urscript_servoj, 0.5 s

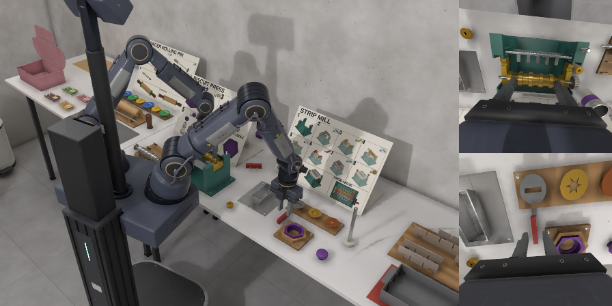R joints 60 28 8 109 -31 30 -16, 278 -511 50, 0 0 -100, -21 -98 0, 29. L joints -49 54 -3 95 -15 47 46, 361 -119 130, 0 0 -100, 21 98 0, 79. Torso joints 561. Base. Camera -879 -945 1148, 71 41 -57, 50 -87 0
servoj([1.0539, 0.4930, 0.1313, 1.9016, -0.5455, 0.5223, -0.2860]) # right
rq_move(187) # right
servoj([-0.8499, 0.9470, -0.0569, 1.6579, -0.2648, 0.8124, 0.8079]) # left
rq_move(72) # left
set_torso([0.561])
set_base([0.000, 0.000, 0.0000])

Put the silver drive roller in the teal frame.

servoj([-0.8511, 0.9329, -0.0554, 1.6549, -0.2627, 0.8305, 0.8048]) # left
